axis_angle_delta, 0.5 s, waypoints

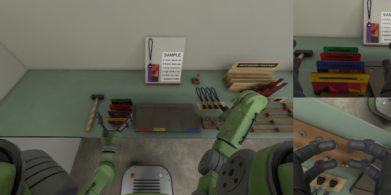R 372 -428 875, 0 1 -100, -41 91 1, 16, tips 18 -16 131, 18 16 131, -18 16 131, -18 -16 131. L 384 165 971, 100 0 0, 0 -100 0, 126, tips 18 84 140, 18 -83 141, -18 -83 141, -18 83 141. Base. Head 0 54. Camera 103 0 1527, 58 0 -81, 0 -100 0

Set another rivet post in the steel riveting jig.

right position: -0.4 -2.0 -1.9; rotation: -0.30 0.27 -0.92 1.6; gripper: 1.6; thumb: 0.0 0.0 0.0; index: 0.0 0.0 0.0; middle: 0.0 0.1 0.0; ring: 0.0 0.0 0.1
left position: 0.0 0.0 0.0; index: 0.0 0.0 0.0; middle: 0.0 0.0 0.0; ring: 0.0 0.0 0.0
base: 0.0 0.0 0.0
